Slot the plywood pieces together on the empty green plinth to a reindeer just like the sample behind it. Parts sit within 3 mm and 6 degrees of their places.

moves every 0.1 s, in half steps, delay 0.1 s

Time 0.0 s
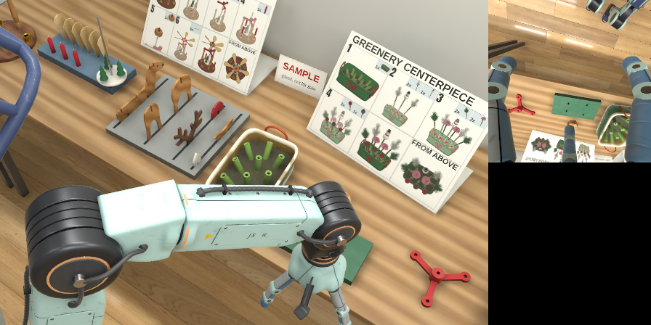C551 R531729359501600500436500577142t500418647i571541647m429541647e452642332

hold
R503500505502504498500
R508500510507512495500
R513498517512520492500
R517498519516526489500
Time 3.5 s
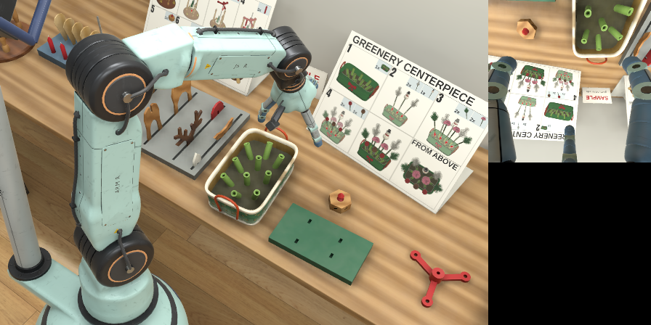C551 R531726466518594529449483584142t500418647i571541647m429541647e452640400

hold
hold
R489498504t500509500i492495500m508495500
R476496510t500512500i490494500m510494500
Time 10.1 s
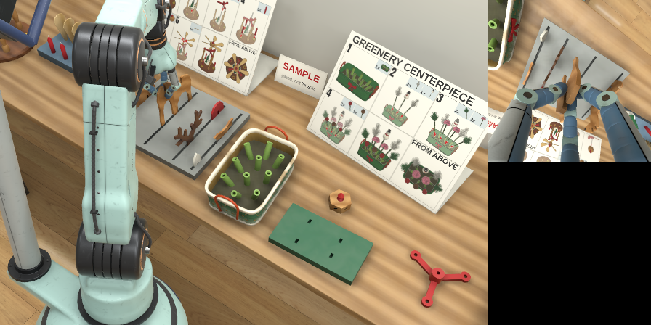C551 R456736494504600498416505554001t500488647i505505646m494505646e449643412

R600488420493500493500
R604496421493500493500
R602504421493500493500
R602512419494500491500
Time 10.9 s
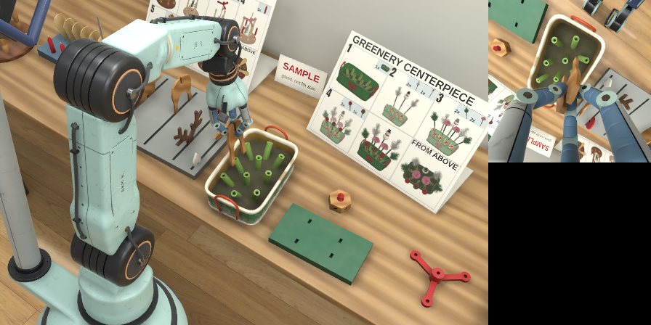C551 R503738458515598490417517553001t500488647i505505646m494505646e449640399

R599534422496500491500
R599536422494500491500
R599540422494500491500
R597542424495498493500
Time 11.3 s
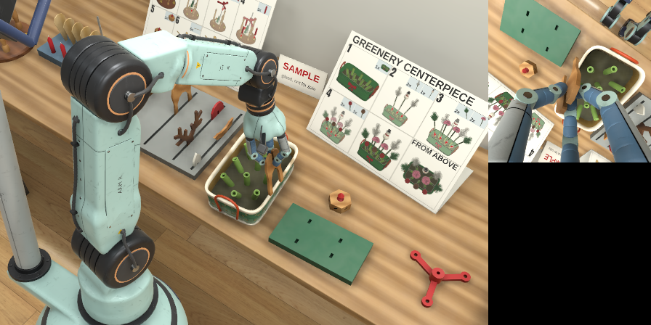C551 R525745441519597487418523552001t500488647i505505646m494505646e453641402

R597548424495498493500
R592552427496500491500
R580552437
R564548449497500495500
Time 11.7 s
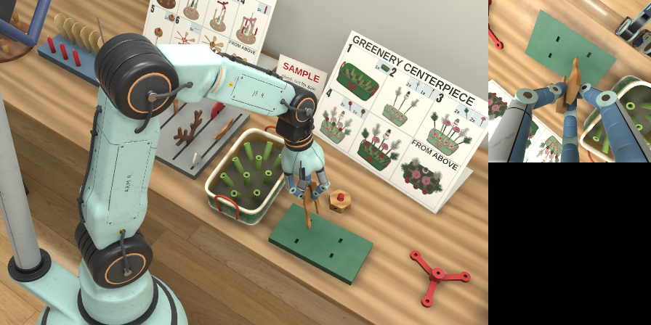C551 R544756426523596485419527552001t500488647i505505646m494505646e465645406

R541540467
R521530484
R509518494
hold
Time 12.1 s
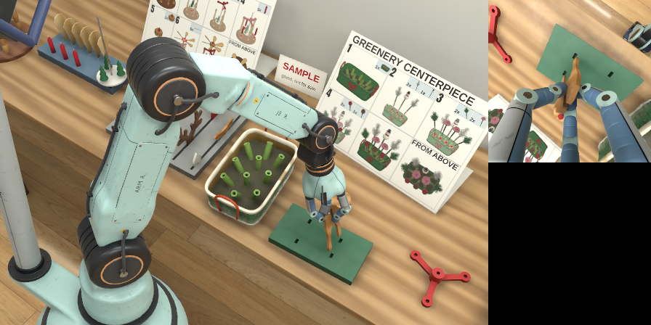C551 R550762421524596484419529551001t500488647i505505646m494505646e472647408

hold
hold
R500502498
R503506496500498498500
R503508494
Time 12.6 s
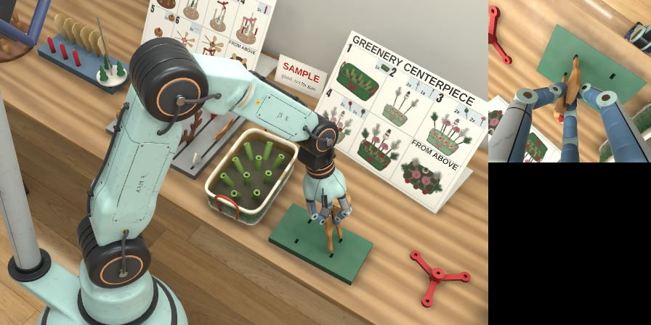C551 R550763421524596484419529551001t500488647i505505646m494505646e472647408

R503510494500498498500
R501510496
R500510500
R498508502
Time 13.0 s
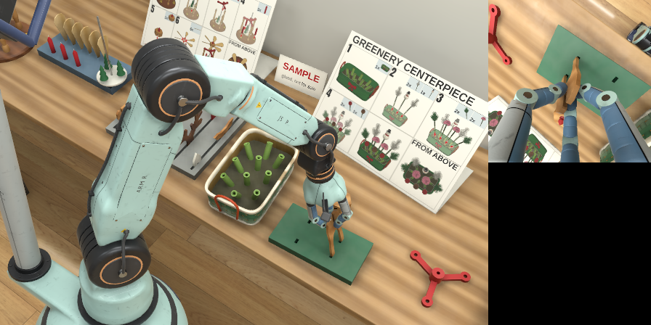C551 R551765420526595485419530550001t500488647i505505646m494505646e473648408

hold
R498502502
R495502503
R500500500501500504500
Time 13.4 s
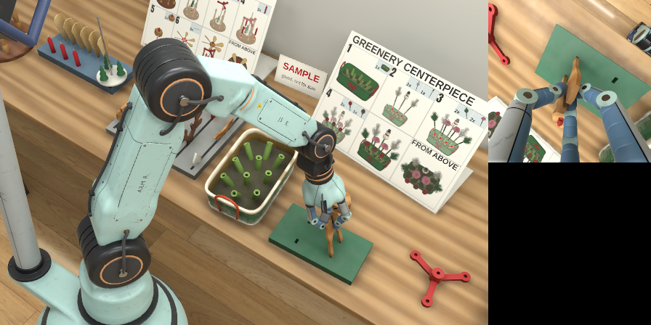C551 R550766421526595485419530550001t500488647i505505646m494505646e473648408

R507498497504500509500
R509500494508500512500
R510500492508500512500
R511498494506500511500
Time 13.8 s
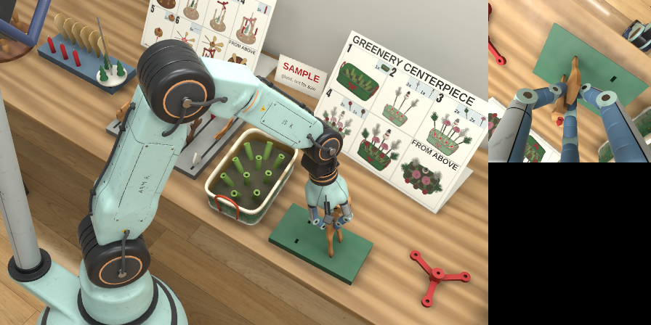C551 R551766420520597489417523551001t500488647i505505646m494505646e476649408

R511500494506500511500
R511502494506500509500
R509502494508500510500
R509502494506500509500
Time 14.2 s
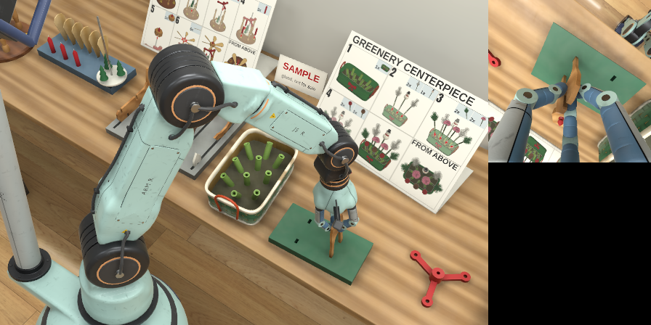C551 R554766419512599493416514552001t500488647i505505646m494505646e480650407

R509504496504500509500
R509508496505500507500
R507510495505500505500
R505510497503500505500
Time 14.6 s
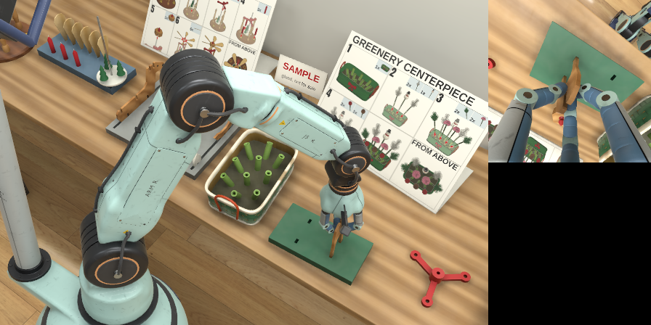C551 R555768418506600498415506552001t500488647i505505646m494505646e484652406

R502508498
hold
hold
R500500500
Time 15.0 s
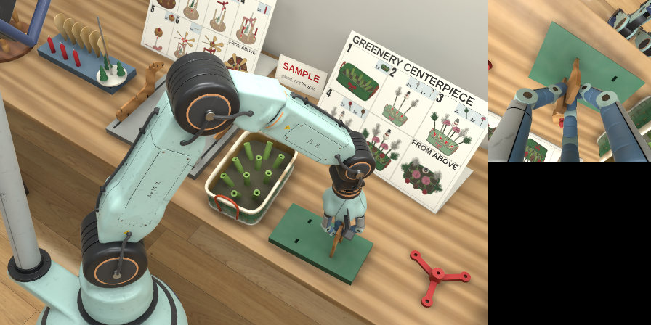C551 R556768417504600498415505552002t500488647i505505646m494505646e485653406

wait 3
Rt500513493i486491490m514491490
Rt500503499i496498498m504498498
Rt500498500i501501500m499501500
Rt500496500i504501500m496501500
Rt500494500i508504500m493503500
Rt500488499i512506500m488505500
Rt500492500i511505501
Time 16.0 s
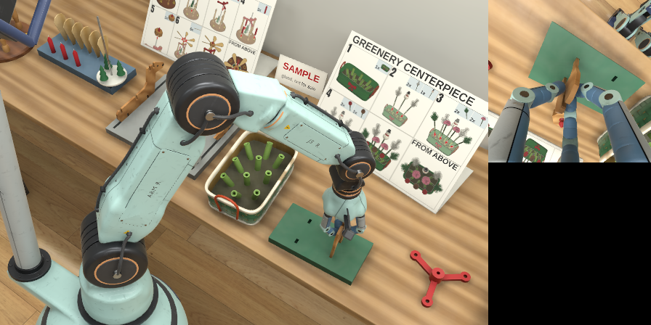C551 R556768417504600498415505552017t500481647i512509646m488508646e485653406

Rt500496500
Rt500501500
hold
hold
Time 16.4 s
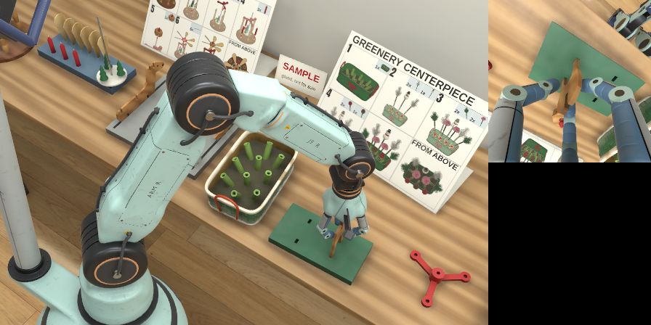C551 R556768417504600498415505552029t500477647i519511647m481511646e485653406

R498498500
R498492500
R498482500
R497466504
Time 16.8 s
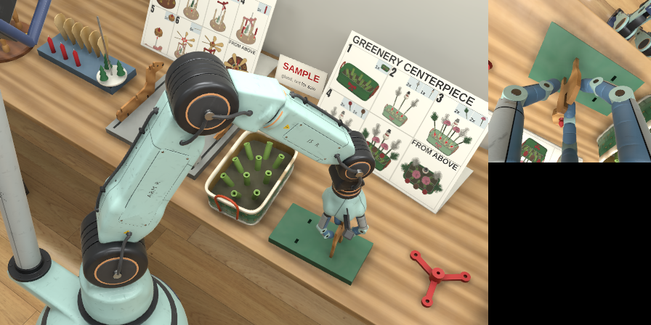C551 R555767417504600498415505552029t500477647i519511647m481511646e483652406

R492442509
R480430523
R456438555
R432454583500500502500
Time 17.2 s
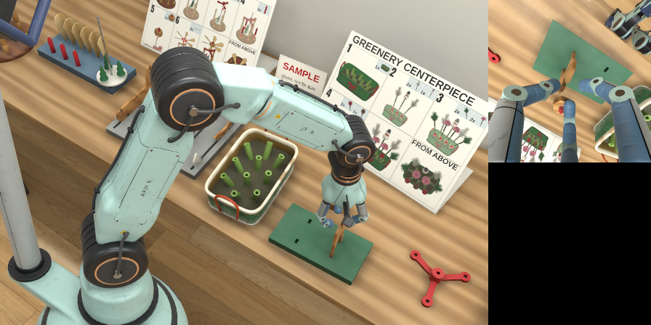C551 R550753423505600498415505552029t500477647i519511647m481511646e474647405

R420468595
R417478599502500502500
R417486599
R419492599
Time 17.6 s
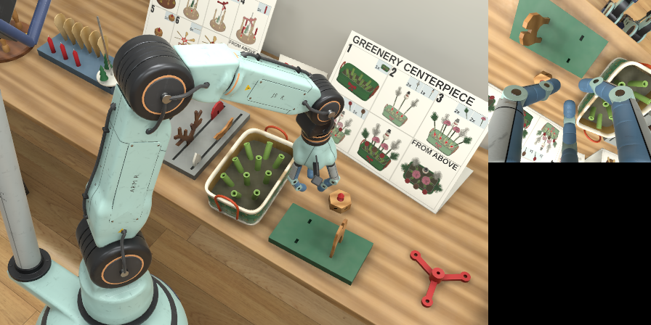C551 R535748442504600498415505552029t500477647i519511647m481511646e463644407

R417494601502502502500
R417496601501502504500
R417498601
R419502599
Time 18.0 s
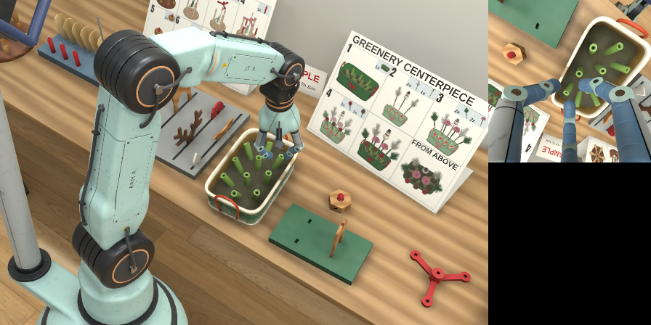C551 R515747466503600498415504553029t500477647i519511647m481511646e460644410

R417502601504500503500
R417502601
R417506601
R419506601502502502500
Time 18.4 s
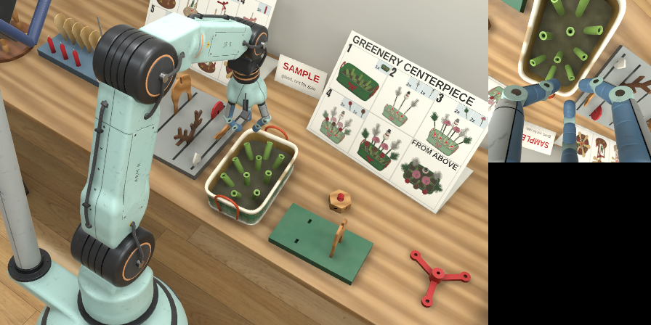C551 R499747485503600499415503553029t500477647i519511647m481511646e459647418

R416508603
R417510601501500504500
R417510601
R417512601
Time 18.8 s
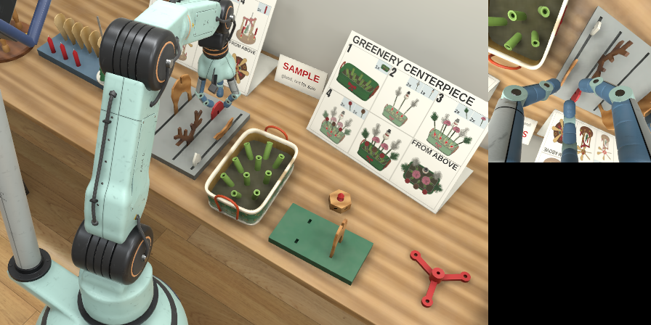C551 R481748506501600499416502554029t500477647i519511647m481511646e457653432

R416516603
R419518597504502503500
R430518585
R445518567
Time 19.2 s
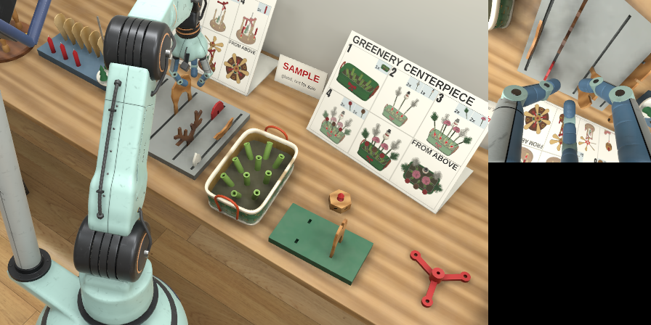C551 R463751527500600499416501555029t500477647i519511647m481511646e452663447

R463518546
R479514525
R492508511
hold
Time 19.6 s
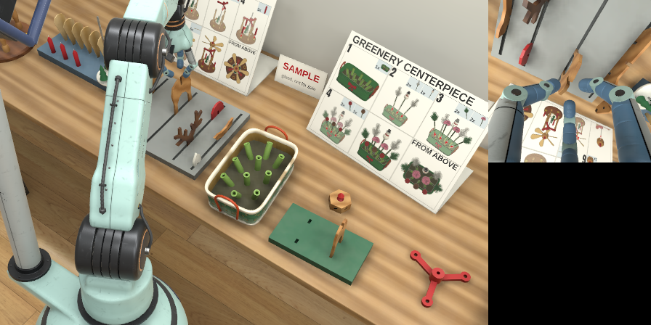C551 R456754536500600500416500555029t500477647i519511647m481511646e450668452

hold
R502506498
R502514498
R500526498
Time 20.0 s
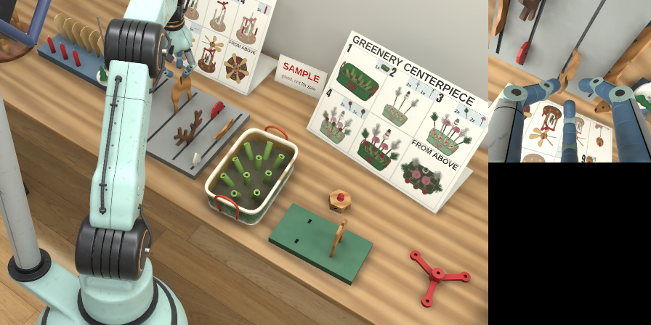C551 R456755536500600500416500555029t500477647i519511647m481511646e451668452

R500538498
R500544498
R500542500
R500532500
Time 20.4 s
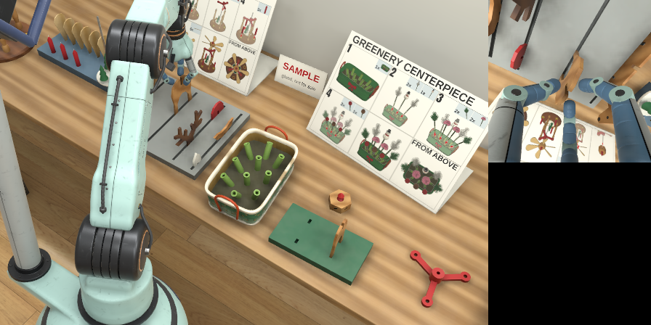C551 R456764535500600500416500555029t500477647i519511647m481511646e451671454

R500518500
R500508500
hold
hold
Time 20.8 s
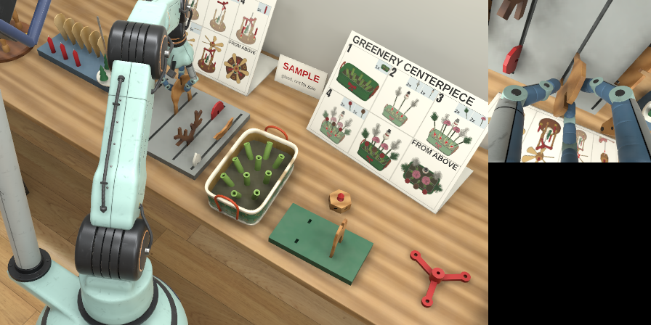C551 R456767536500600500416500555029t500477647i519511647m481511646e451671455

R500500500
Rt500505500i495497500m503498501
hold
Rt500505500i495497500m504498500
Rt500505500i495497500m505497500
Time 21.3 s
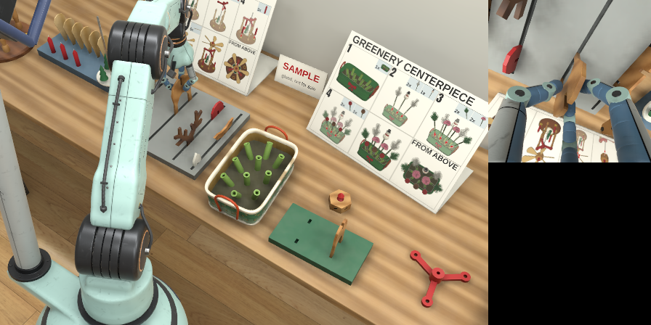C551 R456767536500600500416500555021t500482647i515509647m483509647e451671455

Rt500505500i495497500m505497500
Rt500505500i495497500m505497500
Rt500505500i495497499m505497499
Rt500500499m505497500
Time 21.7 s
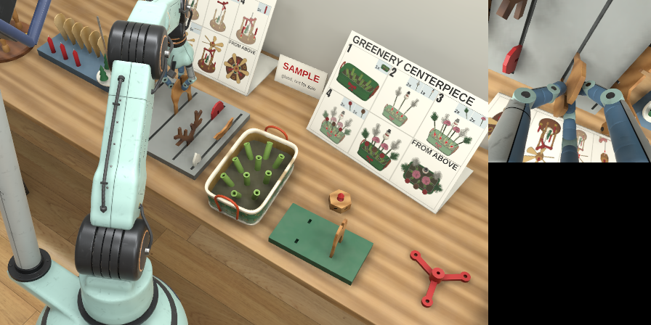C551 R456767536500600500416500555009t500487647i510506647m489507647e451671455

Rt500499499i500499499m505497499
Rm505497499
Rt500502499i499499499m502499499
Rt500510496i489494494m509494494
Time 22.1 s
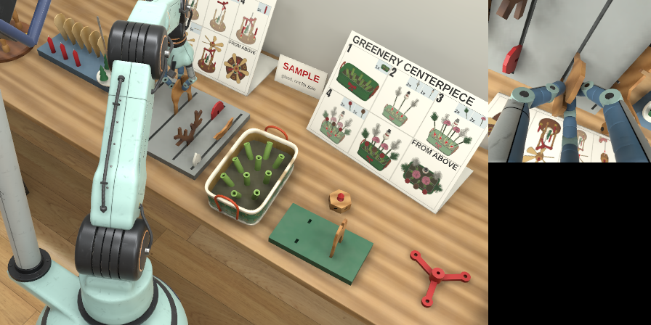C551 R456767536500600500416500555007t500485646i509506646m493505647e451671455

Rt500517492i481489488m516489488
Rt500520489i478486484m521486484
R500498500m520486484
R500486500t500518490m521487484
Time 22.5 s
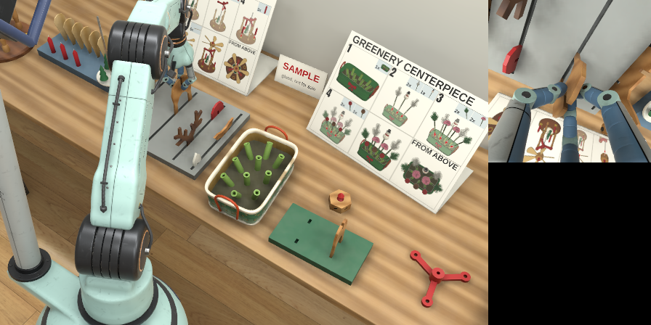C551 R456767536500600500416500555001t500488646i505504645m494504645e451671455

R500470498
R503442494
R508416489498500498500
R522400469497500495500
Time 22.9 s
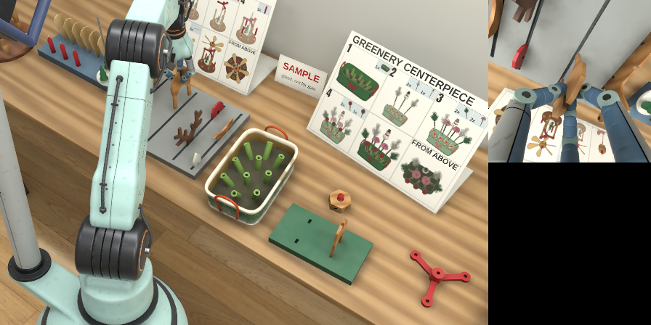C551 R457752534501600500416501555001t500488646i505504645m494504645e451667451

R538396448497498495500
R554410426495498495500
R565430410495500493500
R573456401493500493500
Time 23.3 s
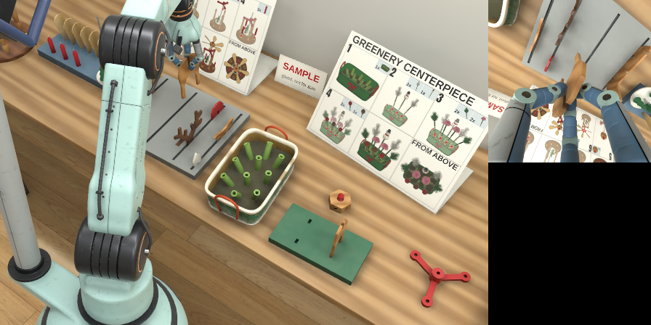C551 R468736519505600498416505554001t500488646i505504645m494504645e453655436

R575472398493500493500
R578486396493500493500
R578496392493500493500
R579506390493500493500
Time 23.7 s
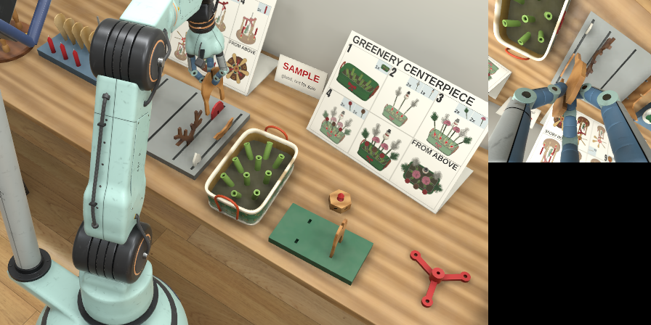C551 R485732497509599494416511554001t500488646i505504645m494504645e455647420

R578514392494498491500
R578520392492498490500
R576526392494500491500
R576532392494500491500
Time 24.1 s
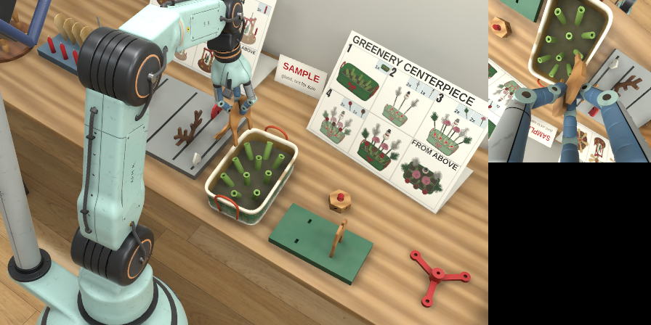C551 R504737471516598490417519553001t500488646i505504645m494504645e454642408

R576536394493500493500
R575542398493500493500
R575546400494500491500
R571554401496498491500
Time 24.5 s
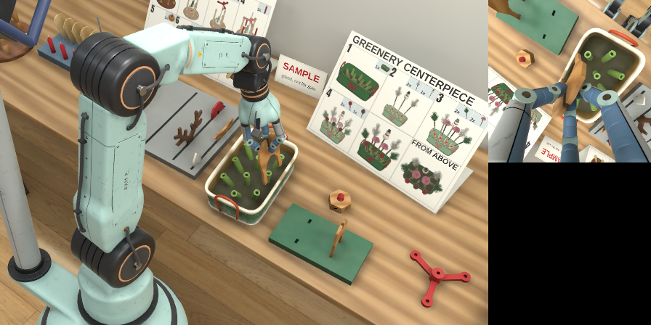C551 R518744451520597487418524552001t500488646i505504645m494504645e454641404

R566560406495498493500
R557564421495500495500
R546564439497500495500
R527552462
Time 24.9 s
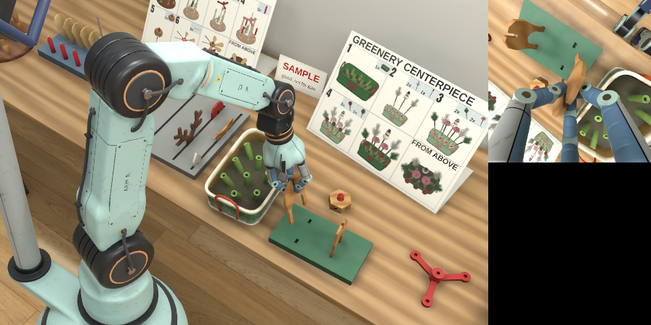C551 R532759433524596485418528551001t500488646i505504645m494504645e459643406

R511538482
R503520492
hold
hold
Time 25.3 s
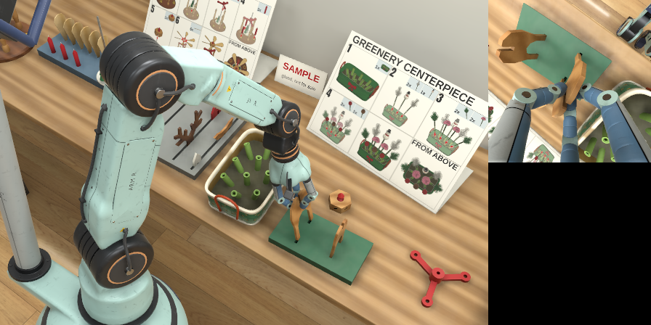C551 R532762432524596485419529551001t500488646i505504645m494504645e462644407

hold
R500502502
R500508502
R500512502498500500500
R500512502
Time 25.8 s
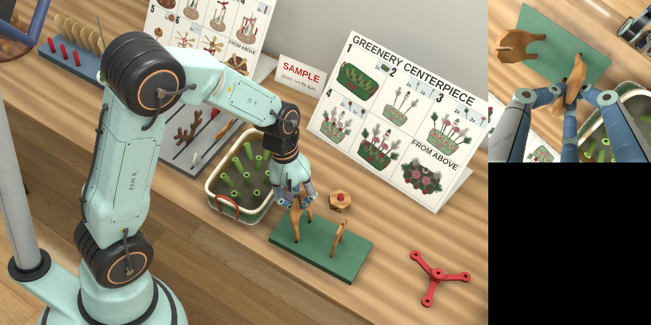C551 R532764432524596484419529550001t500488646i505504645m494504645e463644408

R500510502
R498508502
R496506501
hold
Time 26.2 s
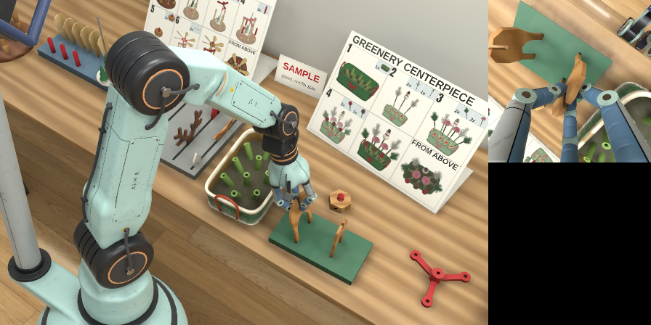C551 R532766433524596484419529550001t500488646i505504645m494504645e464645409

R496502501
R498500502502500502500
R504498499505500507500
R509498494506500511500
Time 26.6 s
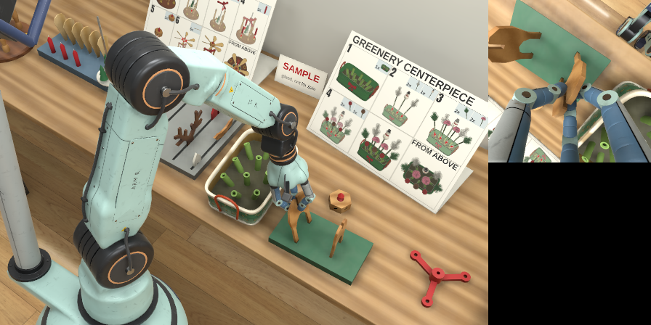C551 R532766432521597486418525551001t500488646i505504645m494504645e464645409

R512500492506500511500
R511500494508500512500
R509500494508500512500
R509500494506500509500
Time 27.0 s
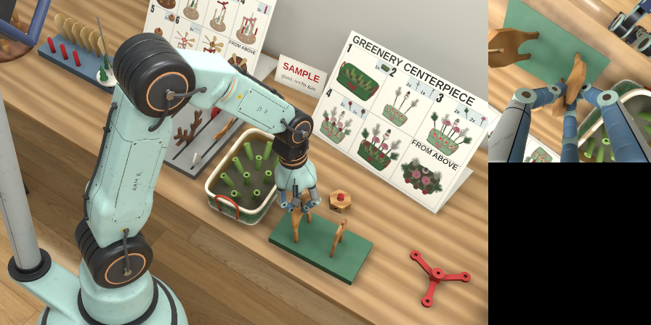C551 R534766431514599490416517552001t500488646i505504645m494504645e467646408

R511502494506500509500
R511502494506500509500
R509504496506500509500
R507506495505500507500
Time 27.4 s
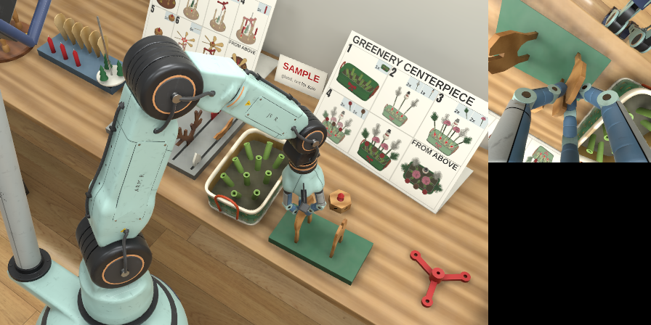C551 R536766430507600495415508552001t500488646i505504645m494504645e471647408

R507508495503500507500
R507508497503500505500
R504510499504500503500
hold
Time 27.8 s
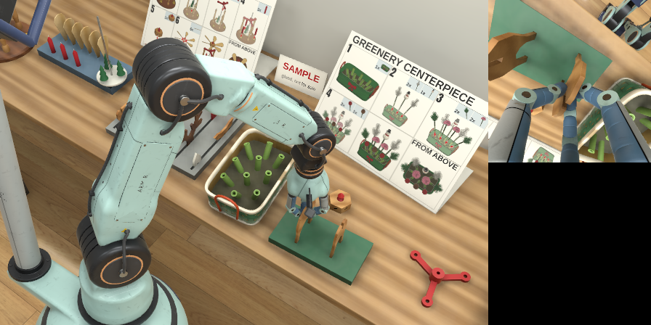C551 R537768429503600498415504553001t500488646i505504645m495504645e473648409

hold
R500502500
hold
Rt500513493i486491490m515491489
Rt500504498i496497497m505497497
Rt500499500i501501500m499501500
Rt500497500i503502500m497502500
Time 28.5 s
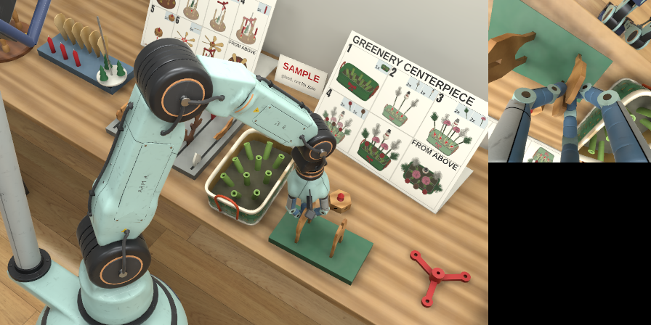C551 R537768429503600498415504553004t500487646i506505645m494505646e473648408

Rt500495500i505503500m494503500
Rt500489500i511505501m489505501
Ri511505501m489505501
Rt500496500
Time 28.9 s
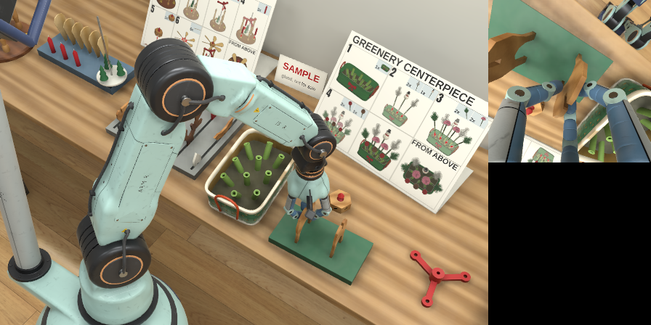C551 R537768429503600498415504553023t500477646i515509646m485509646e474648409

Ri504502501
Ri502501501
hold
R498496502
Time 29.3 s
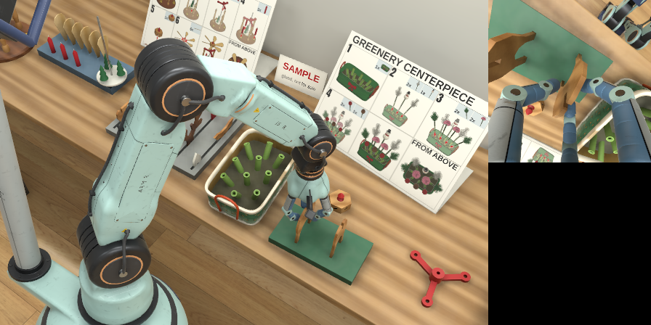C551 R537768429503600498415504553029t500477646i519512647m481511647e474648409

R498490502
R498482502
R498468502
R493446507500500502500
